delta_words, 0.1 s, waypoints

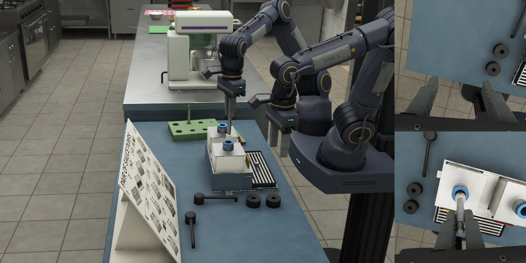R 116 549 1405, 0 100 0, -42 0 91, 11. L 235 549 1142, 0 100 0, -25 0 97, 58. Base. Camera 820, 1 40 92, 100 -1 0

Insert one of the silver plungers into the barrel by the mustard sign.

R left 1 down 14 close 10 L away 1 B500500500
